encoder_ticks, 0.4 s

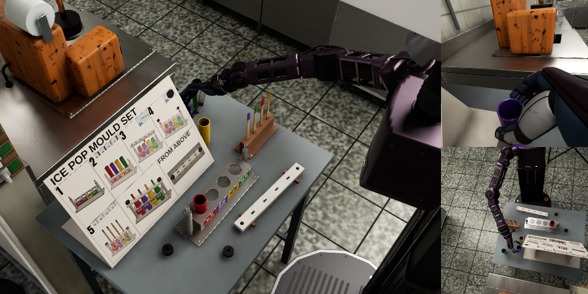R joints 52 32 -66 57 78 -18 42, 665 -136 110, 21 69 -69, 96 -28 0, 43, tips 12 11 105, 17 67 105, 3 67 105, -10 68 102, -23 68 92. Torso joints 761. Base. Camera 156 710 1220, 25 -55 -80, -90 -43 1
2636,2414,1294,2692,2931,1842,2528,43,12,11,105,17,67,105,3,67,105,-10,68,102,-23,68,92,761,0,0,2048

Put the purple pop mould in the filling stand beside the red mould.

2632,2404,1297,2671,2958,1849,2493,31,12,17,105,17,60,105,3,60,105,-10,60,102,-23,61,91,761,0,0,2048
